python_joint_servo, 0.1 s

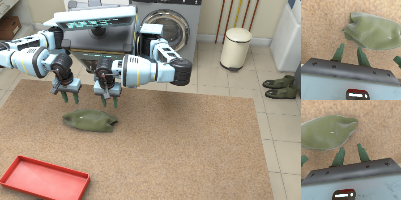R joints 141 29 -90 115 107 -92 -93, 430 -85 88, 0 0 -100, -2 -100 0, 40. L joints 138 31 -86 115 105 -95 -95, 433 98 88, -1 0 -100, 0 -100 0, 40. Torso joints 278. Base. Camera 1291 380 995, -71 -8 -70, -12 99 1
right.servo_j([2.469, 0.510, -1.565, 1.999, 1.860, -1.602, -1.629])
right.gripper.move(0.040)
left.servo_j([2.416, 0.545, -1.509, 2.007, 1.835, -1.655, -1.665])
left.gripper.move(0.040)
torso.move(0.278)
base.move(0.000, 0.000, 0.000)

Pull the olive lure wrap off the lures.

right.servo_j([2.465, 0.506, -1.568, 1.998, 1.855, -1.599, -1.628])
left.servo_j([2.411, 0.546, -1.511, 2.007, 1.830, -1.653, -1.666])
